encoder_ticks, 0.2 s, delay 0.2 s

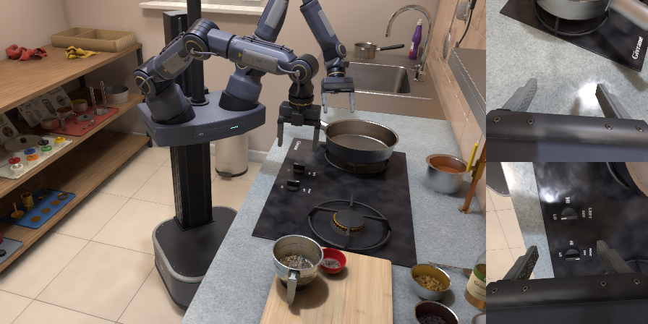R joints -25 65 9 44 -26 82 -99, 593 53 115, 0 0 -100, 71 70 0, 90. L joints 17 10 -36 122 57 40 -126, 378 395 82, 58 -27 -77, -42 -91 0, 90. Torso joints 564. Base. Camera 1443 -592 652, -76 42 -49, 48 88 1
1763,2792,2147,2549,1757,2981,921,90,2244,2166,1639,3432,2700,2505,620,90,564,0,0,2048

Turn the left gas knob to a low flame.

1768,2784,2147,2498,1758,3034,892,90,2244,2166,1639,3432,2700,2505,620,90,564,0,0,2048
